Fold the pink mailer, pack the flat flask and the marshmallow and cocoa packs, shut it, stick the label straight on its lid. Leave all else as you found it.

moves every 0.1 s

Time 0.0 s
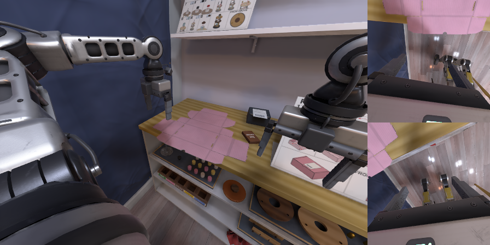C532 R561559297500600500573500432110e599516237 L476556358500600500573500432110e416504319 E543532

hold
R500498500 L500498500
R500493500e500493500 L500493500e500493500
R500486500e500485500 L500486500e500485500
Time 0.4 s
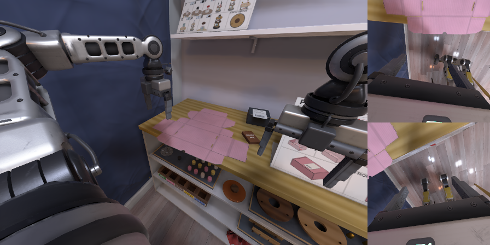C532 R561558297500600500573500432110e599516237 L476556358500600500573500432110e416504319 E543532

R500480500e500480500 L500479500e500479500
R500475500e499477500 L500475500e500477499
R500475500e499477500 L500475500e501477499
R499478500e500479500 L500478500e500479500
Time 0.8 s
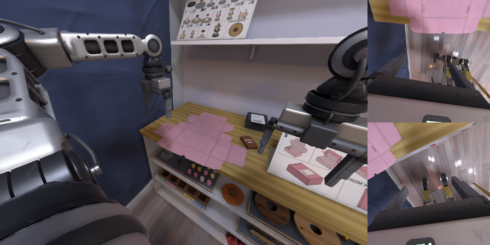C532 R561557297500600500573500432110e599516237 L476554358500600500573500432110e416504319 E543532

R500478500e500479500 L500478500e500479500
R500480500e500479500 L500480500e500480500
R500481500e500480500 L500481500e500481500
R500481500e500481500 L500481500e500481500
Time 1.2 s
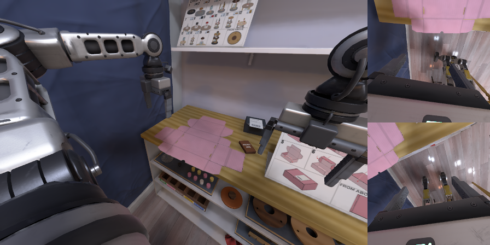C532 R560557297500600500573500432110e599516237 L476554358500600500573500432110e416504319 E543532

R500480500e500481500 L500481500e500481500
R500481500e500481500 L500482500e500481500
R500482500e500481500 L500482500e500481500
R500482500e500481500 L500481500e500481500
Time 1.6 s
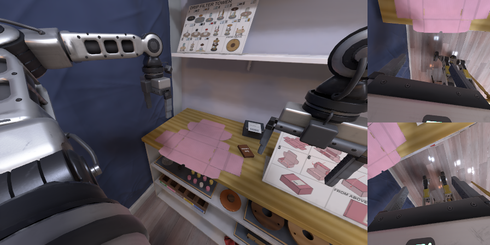C532 R560557297500600500573500432110e599515237 L476554358500600500573500432110e416503319 E543532

R500482500e501482500 L500482500e500482501
R500486500e501483500 L500487500e499483501
L500494500e499490501
hold
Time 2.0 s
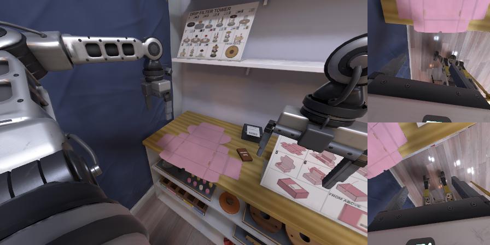C532 R560559297500600500573500432110e599516237 L476556358500600500573500432110e416504319 E543532

hold
hold
hold
R500499500
E486505
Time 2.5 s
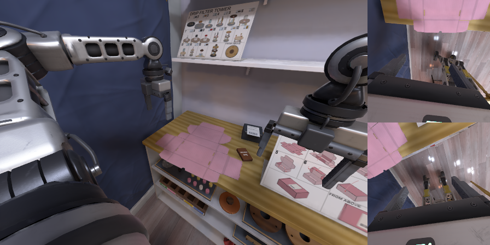C532 R560559297500600500573500432110e599516237 L476556358500600500573500432110e416504319 E543532

E459515
E425528
E396540
E380546
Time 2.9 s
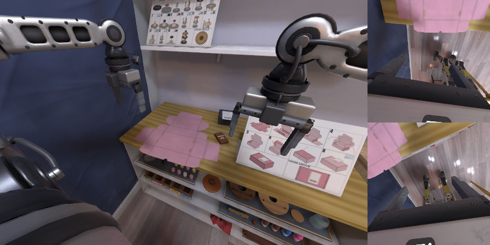C537 R542557310500600500588500452110e594514262 L445554349500600500588500452110e396502296 E528537

E381545
E400538
E434525
hold
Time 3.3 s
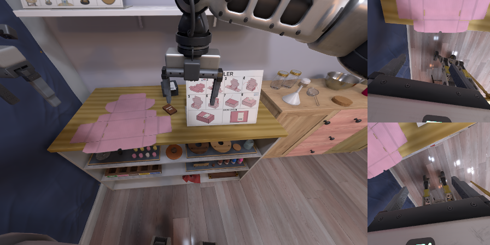C547 R503553322500600500600500495110e571511301 L399551315500600500600500495110e378499246 E503547

hold
hold
hold
hold
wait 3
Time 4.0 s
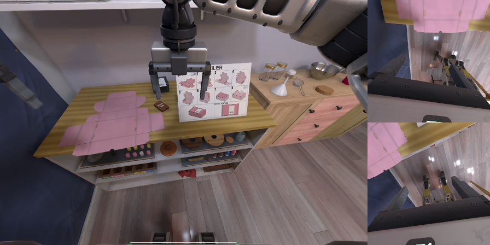C548 R499553322500600500600500499110e568511305 L395551311500600500600500499110e377499241 E500548

L498503501
L496506502501500499500
L494510502502500499500
L492514503503501499500e493518498
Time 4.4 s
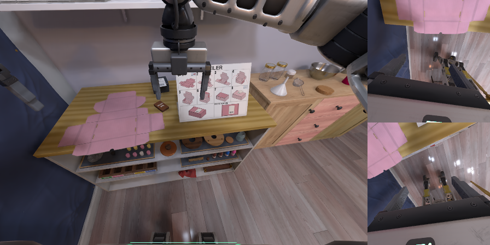C548 R499553322500600500600500499110e568511305 L394553311501600501600499500110e376501240 E500548

L492518504503501499500e491524499
L491522506503501498500e491526499
L491526506503501498500e492527499
L491530507504501498500e492534499
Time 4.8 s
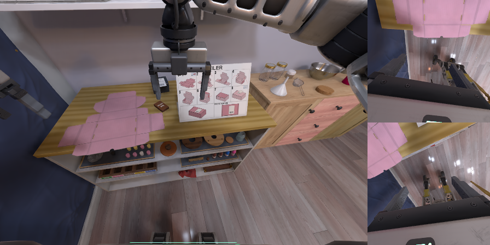C548 R499553322500600500600500499110e568511305 L390564314504600506600496498110e373512240 E500548

L493534508505502498500e493539499
L496538510505502498500e495542501
Re500499500 L500540511505502498500e497544502
L504543512505503497500e500546501
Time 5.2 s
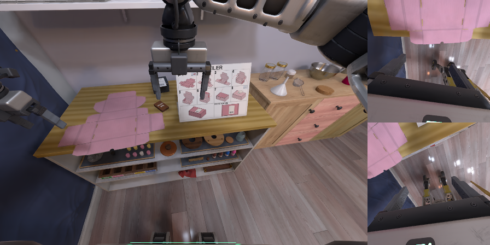C548 R499553322500600500600500499110e568511305 L388580318508599513600493494110e370529240 E500548

L509546513505504497500e504549504
L515546514506505498500e508552504
L521546516506505498500e513554506
L528546517506505498500e517553508
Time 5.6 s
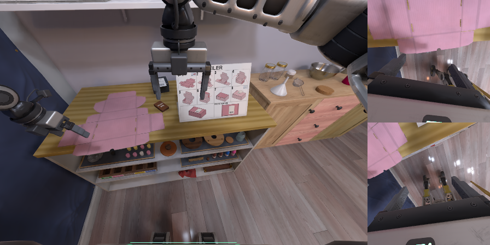C548 R499553322500600500600500499110e568510305 L396600324513597521598490486110e374551242 E500548

L534543519507506498500e521550509
L540539519508507498500e525548509
L546535519508507498500e530546510
L551531520508508498500e534544511
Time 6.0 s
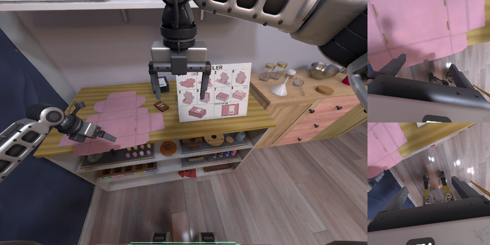C548 R499553322500600500600500499110e568511305 L414617332519594529596489475110e384572246 E500548

L555525521508508498500e536540512
L557520520509508498500e538536512
L559513520510507498500e540531511
L559507518510507498500e541527511
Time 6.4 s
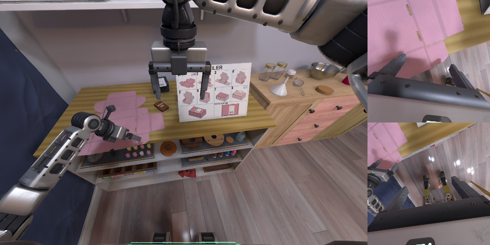C548 R499553322500600500600500499110e568510305 L435624340524589538593490464110e401588251 E500548

L559502517509507499500e540523511
L557498516509507499500e539519511
L554493514509506499500e537515509
L550491512509505499500e535512507
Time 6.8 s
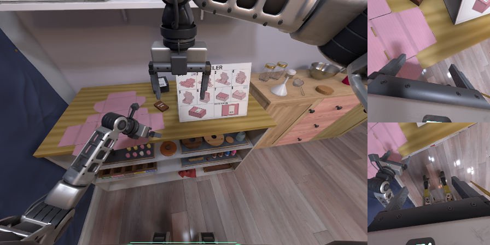C548 R499553322500600500600500499110e568510305 L462623347530583548588495453110e418596256 E500548

L545488511508505499500e532509507
L539488509507504499500e529506506
L534488507506504499500e525504504
L529489505506503499500e520503503
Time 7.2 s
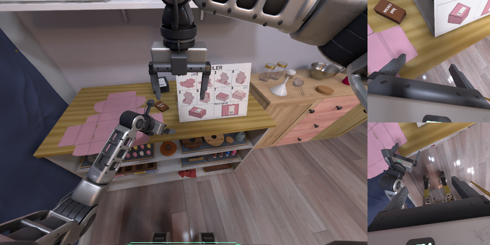C548 R499553322500600500600500499110e568511305 L478618351535577554585499447110e430599259 E500548

L522491504505502499500e515503502
L515493503503501499500e511502502
L509495501e507500501
L504498500501501500500e503500500
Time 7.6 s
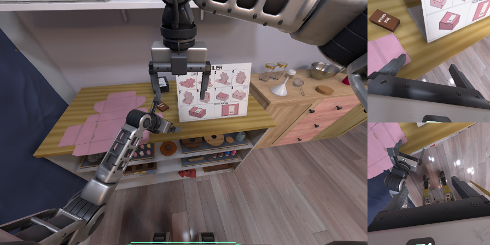C548 R499553322500600500600500499110e568511305 L484615352536574556584500446110e435600260 E500548

hold
hold
hold
B500500502
B500500508
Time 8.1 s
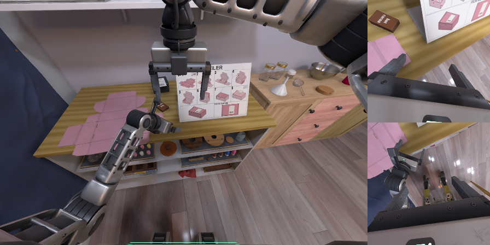C548 R499553322500600500600500499110e568510305 L484615352536574556584500445110e435600259 E500548

B499500517
B499500527
L499500500 B498500537
R499500500 L498500500 B498500546
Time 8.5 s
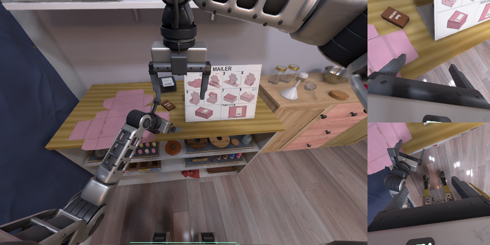C548 R499553322500600500600500499110e566510306 L484615352536574556584500445110e435600258 E500548

B497500554
B497500561
B497500567
B497500572
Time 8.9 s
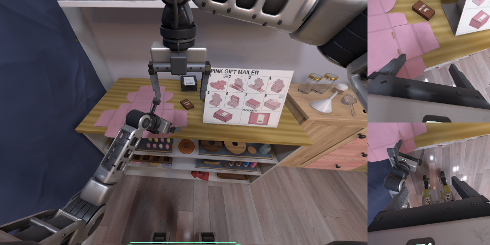C548 R498553322500600500600500499110e565510306 L484615352536574556584500445110e434599258 E500548

R499500500 L500500500500499500500 B496499576
B496499580
B496500582
L499500500 B497500583
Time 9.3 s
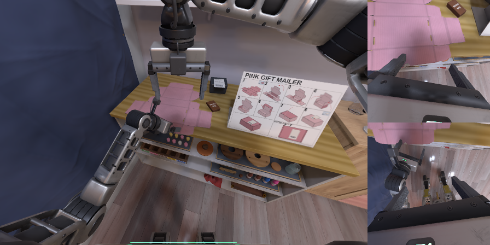C548 R498553322500600500600500499110e567510305 L484615352536574557584500446110e435600259 E500548

B497500582
L500500500 B496500581
B496500578
B496499574
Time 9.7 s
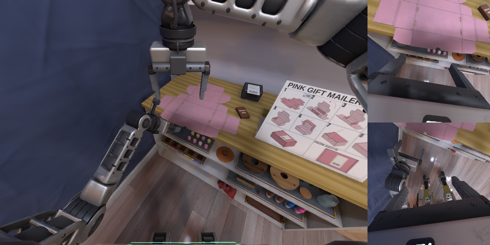C548 R498553322500600500600500499110e565510307 L484615352536574557584500446110e434600257 E500548

B497499568
B497500562
B498500555
R500500500 B498500548
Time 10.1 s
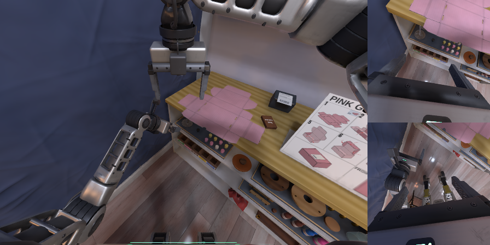C548 R498553322500600500600500499110e567510305 L484615352536574557584500446110e435600259 E500548

L501500500 B498500539
B499500530
R501500500 L501500500 B499500520
B500500510
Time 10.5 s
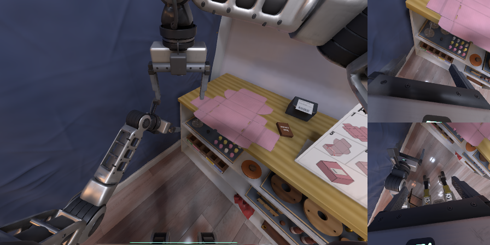C548 R498553322500600500600500499110e568510305 L484615352536574557584500446110e436600259 E500548

L502500500500501500500 B504500501
R501500500 B514500496
B528500493
B543500490
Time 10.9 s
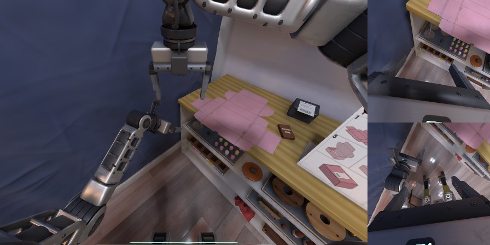C548 R499553323500600500600500499110e568511306 L484615352537574557584500445110e435600260 E500548

B553499487
B559499486
B561499486
B560499486
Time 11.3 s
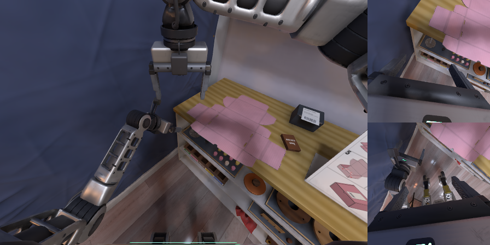C548 R499553323500600500600500499110e568510305 L484615352537574556584500445110e435600259 E500548

B555499487
B546500489
B533500492
B519500495
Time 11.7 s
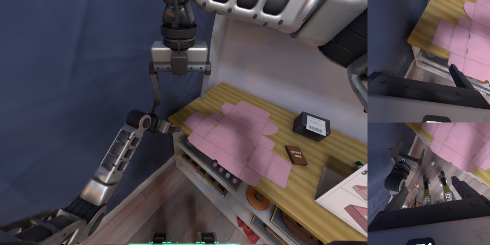C548 R499553322500600500600500499110e568510304 L484615351537574556584500445110e435599259 E500548

B506500496
B500500490
B499500478
B500500464
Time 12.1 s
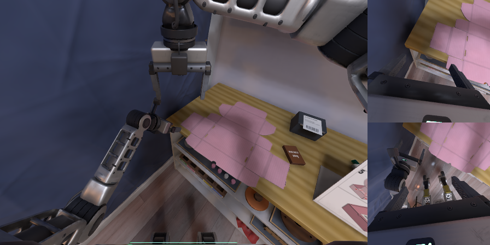C548 R499553323500600500600500499110e568511305 L484615352537574556584500445110e436600260 E500548

L501500501 B500500451
R501500500 B500500441
L501500500 B500500433
R501500500 B501500427
